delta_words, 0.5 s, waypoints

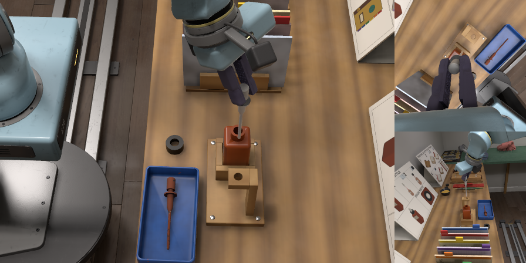R 50 611 474, 34 89 -31, -68 0 -74, 12. Camera 866, 0 83 56, 100 0 0

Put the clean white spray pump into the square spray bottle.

R right 1 down 25 away 37 tipaway 0 close 11
